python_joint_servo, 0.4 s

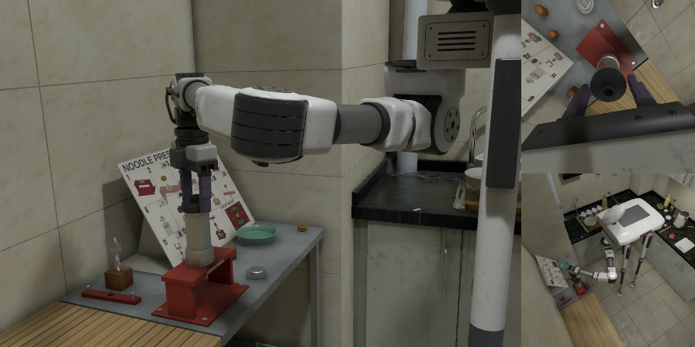R joints -71 95 83 118 83 93 73, 660 87 217, 1 1 -100, -86 51 0, 66. Torso joints 655. Base. Camera 126 920 501, 41 -88 -23, -91 -42 -4
arm.servo_j([-1.237, 1.666, 1.453, 2.057, 1.441, 1.629, 1.279])
arm.gripper.move(0.066)
torso.move(0.655)
base.move(0.000, 0.000, 0.000)

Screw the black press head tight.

arm.servo_j([-1.243, 1.717, 1.484, 2.055, 1.407, 1.578, 0.413])
